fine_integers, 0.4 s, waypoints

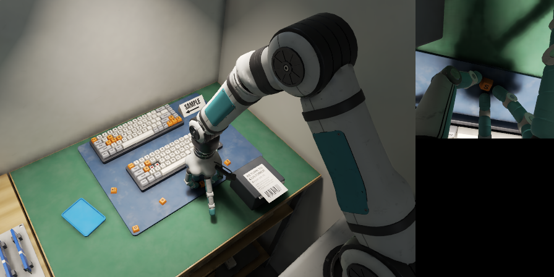R 536 -8 23, 0 0 -100, 68 74 0, 25, tips 0 -21 146, 113 -37 129, 12 17 147, -12 16 146, -113 -37 129. Base. Camera 107 382 895, 48 -45 -75, -63 -77 5
53559,-826,2270,11377,29261,22,2521,0,-2100,14647,11269,-3668,12916,1183,1672,14665,-1190,1649,14647,-11277,-3678,12922,0,0,0

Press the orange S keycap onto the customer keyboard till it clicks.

53449,-851,2181,11377,29257,12,925,0,-1168,14657,11221,-3634,12945,725,993,14701,-694,958,14679,-11298,-3691,12919,6,-2,-1
